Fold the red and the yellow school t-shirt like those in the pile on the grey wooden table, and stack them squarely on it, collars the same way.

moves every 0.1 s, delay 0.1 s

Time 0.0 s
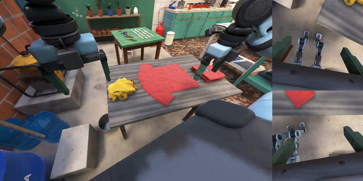C548 R574559329500600500589500545110e631539290 L462547299500600500589500545110e403504250 E472548

hold
E490500
E466501
E433503
E401504
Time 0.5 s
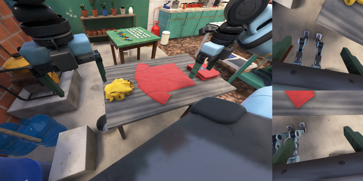C549 R563559337500600500583500555110e623539305 L454546294500600500583500555110e401504239 E466549

E381505
E377504
E391504
E420503
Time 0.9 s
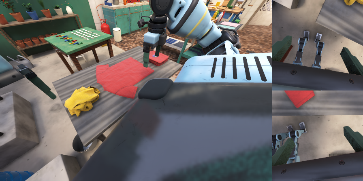C550 R503558355500600500546500589110e572538357 L429546266500600500546500589110e409503192 E437550

hold
hold
hold
hold
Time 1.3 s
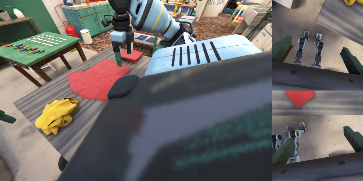C550 R483558355500600500532500595110e551538367 L424546255500600500532500595110e416503179 E428550

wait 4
B501498499
B502494498
B503491498
B504488497
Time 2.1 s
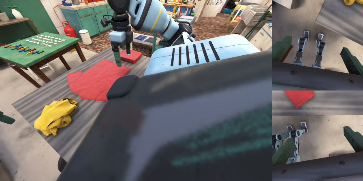C550 R483558355500600501532500595110e551538368 L424546255500600500532500595110e416503180 E428550

B505485496
B506482495
B507479494
B507476493
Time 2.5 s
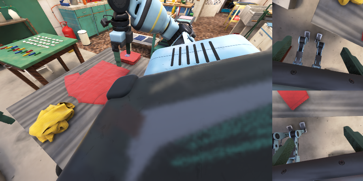C550 R483558355500600500532500595110e551538368 L424546255500600500532500595110e416503181 E428550

B508474492
B509472492
B510470491
B511468491
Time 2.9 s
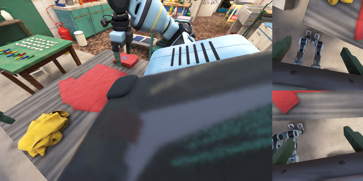C550 R483558355500600500532500595110e551538369 L424546255500600500532500595110e416503181 E428550

B511466490
B511464490
B512463489
B512462489
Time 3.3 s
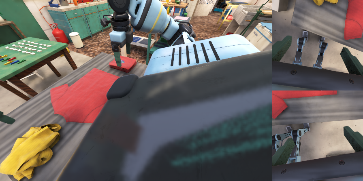C550 R483558355500600500532500595110e551538369 L424546255500600500532500595110e416503181 E428550

B513461489
B513460489
B513460488
B513460488
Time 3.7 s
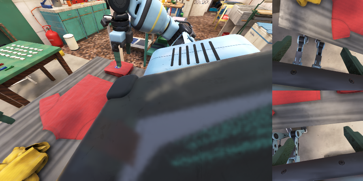C550 R483558355500600500532500595110e552538369 L424546255500600500532500595110e416503182 E428550

B513460489
B513460489
B512461489
B512462489
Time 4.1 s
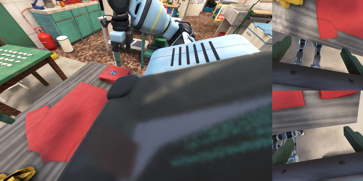C550 R483558355500600500532500595110e551538369 L424546255500600500532500595110e416503181 E428550

B512463489
B512464489
B511466490
B510468491
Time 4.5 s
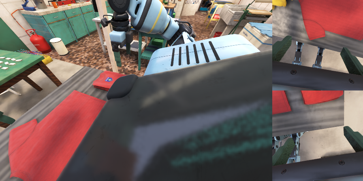C550 R483558355500600500532500595110e551538369 L424546255500600500532500595110e416503181 E428550

B510470492
B509472492
B508474492
B508476493
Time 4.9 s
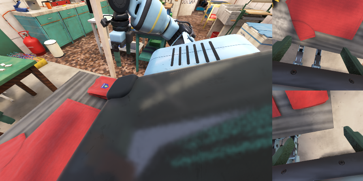C550 R483558355500600500532500595110e551538368 L424546255500600500532500595110e416503180 E428550

B507479494
B506482495
B505485496
B504488497
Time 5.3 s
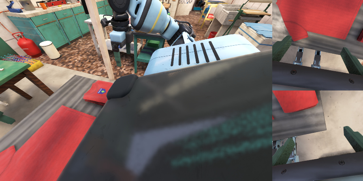C550 R483558355500600500532500595110e551538367 L424546255500600500532500595110e416503179 E428550

B503492497
B502495498
hold
hold
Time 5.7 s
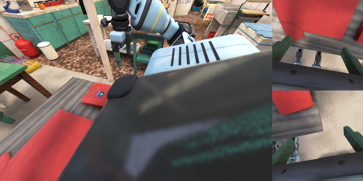C550 R483558355500600500532500595110e551538367 L424546255500600500532500595110e416503179 E428550

hold
E505500
E522500
E550501
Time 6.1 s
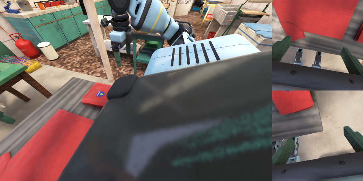C550 R485558355500600500533500594110e552538366 L424546255500600500533500594110e415503180 E429550

E584502
E614503
E637504
E650504
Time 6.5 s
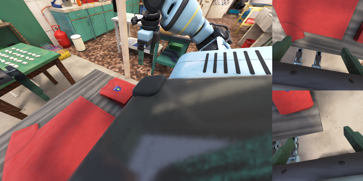C550 R529558352500600500564500577110e596538339 L438546280500600500564500577110e403503212 E449551

E652504
E641504
E621504
E591503
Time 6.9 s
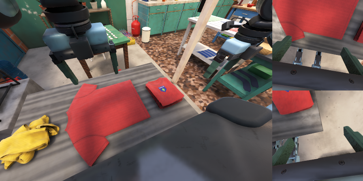C552 R595557310500600500597500524110e641538260 L478545306500600500597500524110e410503272 E485552

E556502
hold
hold
hold
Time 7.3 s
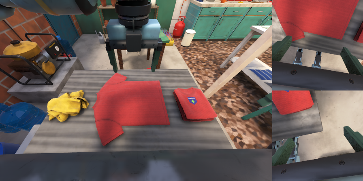C552 R611557283500600500600500499110e644537223 L498545308500600500600500499110e423502292 E500552

hold
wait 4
R500501500
R499503500500499501500
R499505501
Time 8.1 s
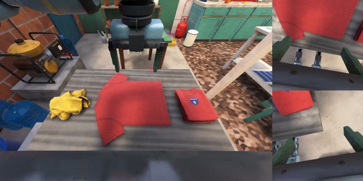C552 R611558283500600500600500499110e644538222 L498545308500600500600500499110e424502293 E500552

R499506501500499501500
R498507501500498502500
R497509501500498502500
R497510501500497502500e499511500
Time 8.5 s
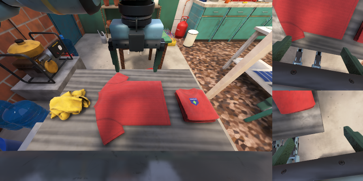C552 R611561283497600500600503501110e644540221 L498545308500600500600500499110e424502293 E500552

R496511502500496503500e499512502
R494512503500496504500e499512502
R493514503500496504500e499512501
R491515504500495503500e499513503
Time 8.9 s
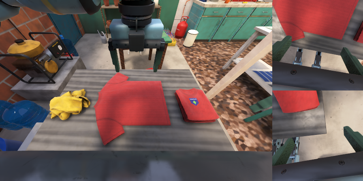C552 R608566284492600500599508507110e644545222 L498545308500600500600500499110e424502293 E500552

R489515505500494504500e498515506
R487516505501493504500e497515507
R485517506501492505500e497515506
R483517507501491505500e497515507
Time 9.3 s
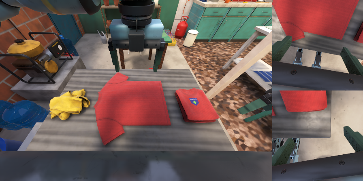C552 R603573286487599499598513518110e643551225 L498545308500600500600500499110e424502293 E500552

R480517508501491505500e496515511
R478516508501490504500e495516514
R476515508502489504500e495515513
R473515508502488504500e494513516
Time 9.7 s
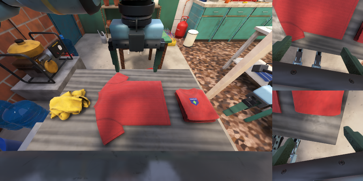C552 R594581290480598498593519532110e641557230 L498545308500600500600500499110e424502293 E500552

R471514508502487504500e493512518
R469513508502486504500e493510519
R469512508503485503500e492508521
R468511507503485503500e492508521
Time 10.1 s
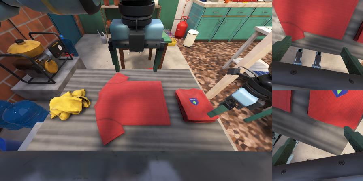C552 R581587294476597497583522551110e637562239 L498545308500600500600500499110e424502293 E500552

R467509506503485502500e491505523
R467508505503484502500e491502524
R468508503504483501500e490500524
R469507502504484500500e490499523
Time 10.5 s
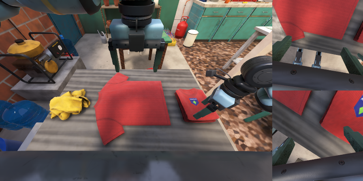C552 R567590296475597495568521571110e633563249 L498545308500600500600500499110e424502293 E500552

R471506501504484499500e489496524
R472506500503484499500e489494524
R475506500503484498500e490492523
R477505499503485498500e490490522
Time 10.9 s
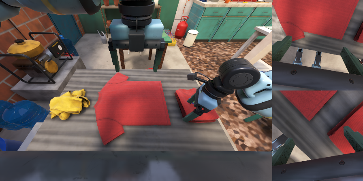C552 R555593297479598495549516586110e629561259 L498545308500600500600500499110e424502293 E500552

R480506498503485497500e491489520
R482506497504486497500e490488519
R485505497504487497500e491488516
R488505497503487496500e491487516
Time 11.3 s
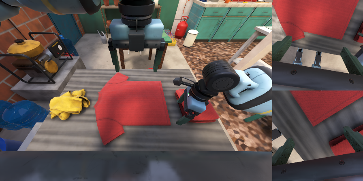C552 R547595296484599496530509595110e625556268 L498545308500600500600500499110e424502293 E500552

R491505498502488496500e491486515
R492505498502489496500e491487514
R494504498502490496500e492487512
R496504498502491496500e493487510
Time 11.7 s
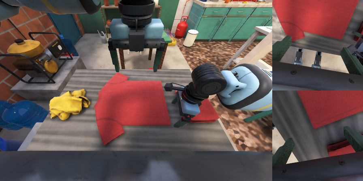C552 R543597295491600497514504599110e621550274 L498545308500600500600500499110e424502293 E500552

R498504499502493496500e494488508
R498503499502494496500e494489508
R499503499502494497500
R500502499501495497500e496493505
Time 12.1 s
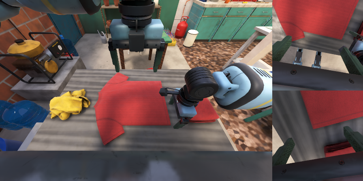C552 R542599294497600499504501600110e619546277 L498545308500600500600500499110e424502293 E500552

R500502499501496498500
Re498494502
R500501500500499499500
hold
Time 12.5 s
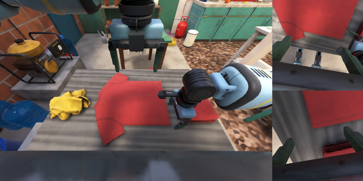C552 R542600294500600500500500600110e618544278 L498545308500600500600500499110e424502293 E500552

hold
R500501500500500500497 L496504496500502500497
R500502500500500500489 L492508491500506500489
R500504500 L487514486500510500500
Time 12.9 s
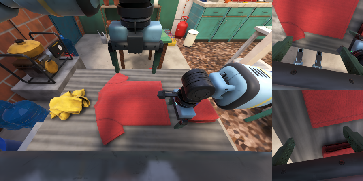C552 R542600294500600500500500600099e617544278 L497547307500600500600500495099e421503293 E500552

R500506500500500500491 L483519482500512500491
R501507500 L480524478500515500500
R501507500500500500491 L479528477500517500491
R500508499 L479530478500517500500
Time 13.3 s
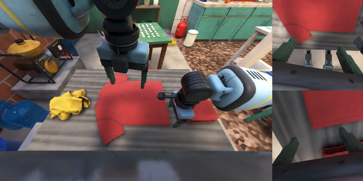C552 R542603294500600500500500600081e618546278 L489557298500600500596500473081e412509293 E500552

R499508499500500500490 L481531479499517500490
R500508500 L482533480499517501500e483517499
R500508500500500500491 L483534481500517501491e482515498
R501508500 L484535483500517500500
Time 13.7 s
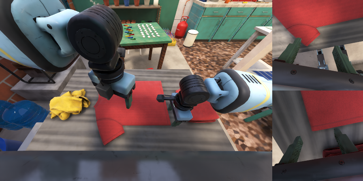C552 R542606294500600500500500600062e617547278 L481571289500600500587500450062e404517293 E500552

R500509500500500500491 L485536484500517500491
R500509500 L486536486500517500500
R500509500500500500491 L487537487500517500491
R500509500 L488538489500516501500
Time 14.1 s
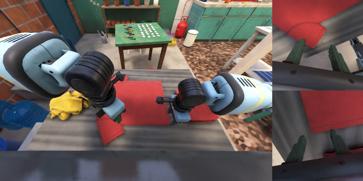C552 R542610294500600500500500600044e617550277 L474587283500600500571500430044e398527292 E500552

R500509500500500500496 L489538490500515501496
R500509500 L490540491500511500500e493522498
R500509500e500502500 L492542492500507500500
R500509500 L493540494500505500500
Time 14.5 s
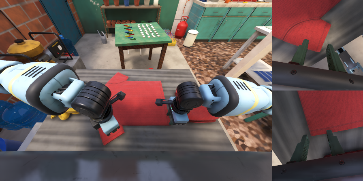C552 R542614294500600500500500600040e617551277 L470603279500600500558500419040e395537291 E500552

R500508501500500500496 L495537496500505500496
R500507500 L496530497500504500500
R500504500 L498519498
L498509499500501500500
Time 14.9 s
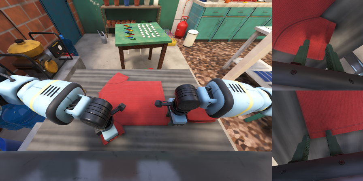C552 R542617294500600500500500600036e617552277 L469616277500600500553500415036e394545291 E500552

hold
hold
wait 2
R499502501 L500503500
R498504501500500500497 L500505501500500500497
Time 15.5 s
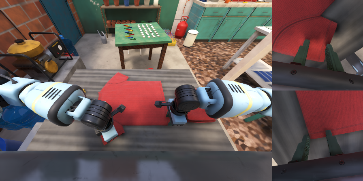C552 R542617294500600500500500600036e616553277 L468618277500600500553500415036e394546290 E500552

R498506501 L500506501
R499506502 L501505500
R499505502501500501500 L501505500
R498505502 L500505500
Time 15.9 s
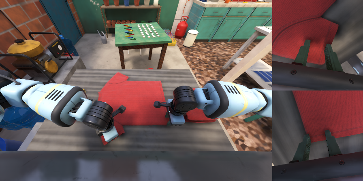C552 R541620295500600500500500600033e616554278 L469620277500600500553500415033e395547290 E500552

hold
R499501501500500500497
R500500500 L500500500
hold
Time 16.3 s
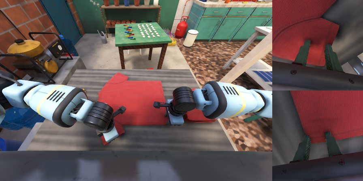C552 R541621295499600500500500600030e616554278 L469621277500600500553500415033e394548290 E500552

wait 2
L500501500
R500502500 L500502500
R500503500 L500503500
R500503500 L500503500
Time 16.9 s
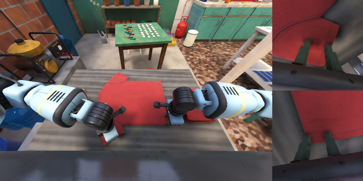C552 R541621295499600501500499600030e616555278 L469621277500600500553500415033e395548290 E500552

R500503500 L500503500
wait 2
L500503501
hold
L500502500
hold
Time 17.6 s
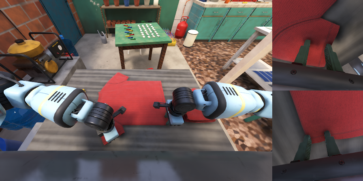C552 R541621296500600501500499600030e616555278 L469622277500600500553500415033e395549290 E500552

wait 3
R500503500499500500495 L500502501500500500495
R500503501 L499502501
R500503502500500500490 L498502502500500500495
R500502502 L498503503
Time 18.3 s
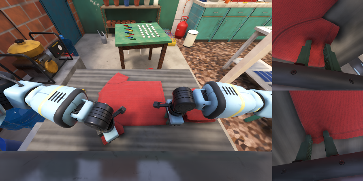C552 R541621296500600501500499600020e615555278 L469622278500600500553500415023e394549290 E500552

R500502502500500500497 L498502504500500501495
R500503503 L498502504
R501503503499500500495 L498503504501500500495
R501503504 L498502504
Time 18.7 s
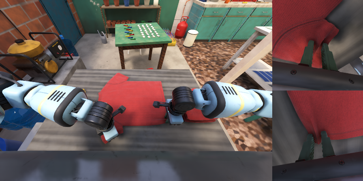C552 R541621297500600501500499600012e615555278 L468622279500600500552500415013e394548290 E500552

R500503503500500500497 L497502503500499501496
R500503503 L497503504
R500503503500500500497 L498503504500500500497
R500503503 L498502504
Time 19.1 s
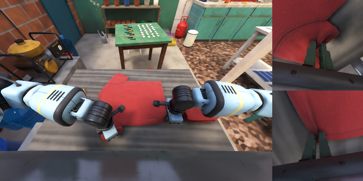C552 R541621298500600501500499600005e615555278 L467622280500600500553500415005e393548290 E500552

R500503503 L498502503
L498503502
hold
R501503501500500500490
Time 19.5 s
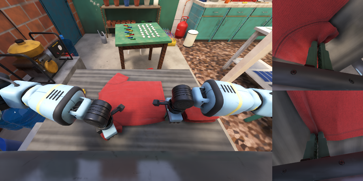C552 R541621299500600501500499600005e615555279 L467622280501600500553500415005e392548289 E500552

hold
hold
hold
L499502501
hold
L499503501
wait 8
L499502501
hold
L499503501
hold
hold
hold
hold
hold
hold
hold
L499502501
hold
hold
L500503501
hold
hold
